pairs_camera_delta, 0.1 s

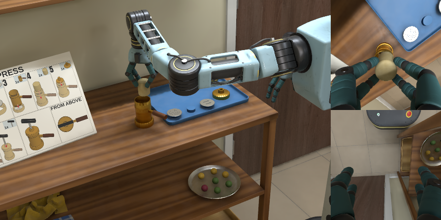R 480 -67 1966, 5 86 51, -91 25 -33, 112, tips 19 -66 131, 19 66 131, -19 66 131, -19 -66 131. L -77 -99 1694, 5 86 52, 97 9 -24, 24, tips 19 21 130, 19 -20 130, -19 -20 130, -19 19 130. Base. Camera 948, -5 -86 -51

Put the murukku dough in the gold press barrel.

R: position x=+0 y=+0 z=+0 rotation rx=+0.0 ry=+0.0 rz=+0.1 | L: position x=-8 y=+12 z=-4 rotation rx=-0.3 ry=+0.4 rz=+0.5 grip=-15 thumb thumb_x=+0 thumb_y=-2 thumb_z=-1 index index_x=+0 index_y=+5 index_z=-1 middle middle_x=+0 middle_y=+4 middle_z=-1 ring ring_x=+0 ring_y=-4 ring_z=-1 | base forward=+0 left=+0 turn_left=+0.0
